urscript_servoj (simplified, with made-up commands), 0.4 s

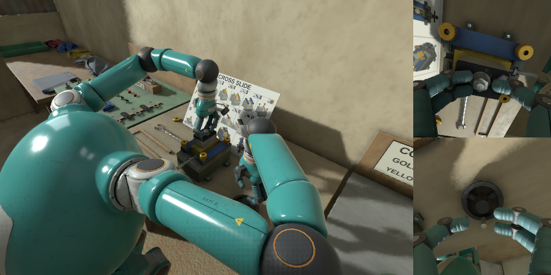R joints 106 118 -69 138 -69 85 -26, 326 -349 929, 0 0 -100, -32 -95 0, 32, tips 0 -26 129, 12 24 131, -12 24 131. L joints 136 28 -74 91 -70 94 -76, 400 -101 992, 0 0 -100, -98 -19 0, 25, tips 0 22 130, 12 -20 130, -12 -20 131. Torso joints 378. Base. Camera -59 -533 1453, 58 54 -61, 69 -72 2
right: servoj([1.8472, 2.0676, -1.2006, 2.4115, -1.2115, 1.4819, -0.4534])
right: rq_move(190)
right: set_thumb([0.000, -0.026, 0.129])
right: set_index([0.012, 0.024, 0.131])
right: set_middle([-0.012, 0.024, 0.131])
left: servoj([2.3676, 0.4967, -1.2839, 1.5812, -1.2230, 1.6362, -1.3257])
left: rq_move(205)
left: set_thumb([0.000, 0.022, 0.130])
left: set_index([0.012, -0.020, 0.130])
left: set_middle([-0.012, -0.020, 0.131])
set_torso([0.378])
set_base([0.000, 0.000, 0.0000])

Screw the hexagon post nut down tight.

right: servoj([1.8490, 2.0679, -1.1993, 2.4110, -1.2099, 1.4836, -0.4534])
right: set_thumb([0.000, -0.025, 0.129])
right: set_middle([-0.012, 0.023, 0.130])
left: servoj([2.4454, 0.5178, -1.3844, 1.5840, -1.1490, 1.5560, -0.4933])
left: rq_move(204)
left: set_index([0.012, -0.021, 0.130])
